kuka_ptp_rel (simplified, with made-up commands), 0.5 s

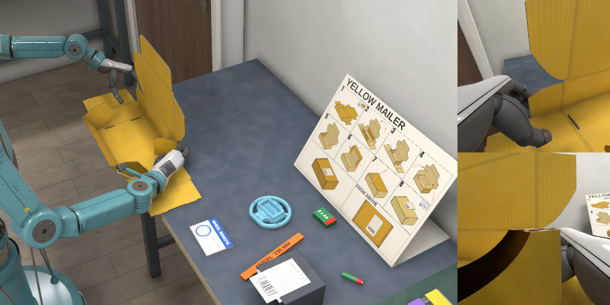R joints 15 12 -15 74 105 -24 -50, 551 -109 13, 36 76 -55, 88 -8 46, 35, tips 31 25 122, 21 75 125, 4 76 126. L joints 31 38 -36 87 60 -38 29, 550 183 39, 2 -59 -81, -100 1 -4, 52, tips 15 -13 124, 21 -80 126, 4 -80 125. Torso joints 330. Base. Camera 41 -1358 1214, 37 65 -66, 87 -49 0

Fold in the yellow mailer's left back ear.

R: PTP_REL {A1 0.08, A2 -0.04, A3 0.05, A4 -0.17, A5 0.06, A6 -0.08, A7 -0.09}
R: GRIP(43.7)
L: PTP_REL {A1 -15.05, A2 -7.22, A3 2.21, A4 21.15, A5 -41.16, A6 -8.80, A7 18.19}
L: GRIP(52.2)
L: SET_index({index_x 0.0, index_y 0.8, index_z -1.0})
